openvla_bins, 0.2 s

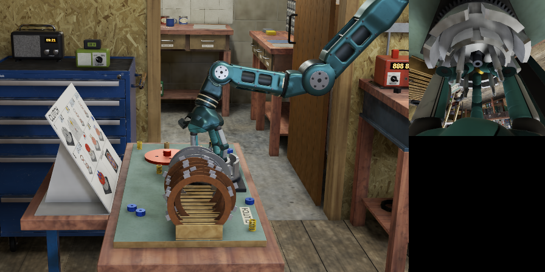R 30 73 1646, 23 97 11, 93 -26 25, 13, tips 0 -16 153, 13 8 152, -12 7 152. Base. Camera 597, 2 -96 -27

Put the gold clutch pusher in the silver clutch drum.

128 128 129 128 128 128 27 128 128 128 128 128 128 128 128 128 128 128 128
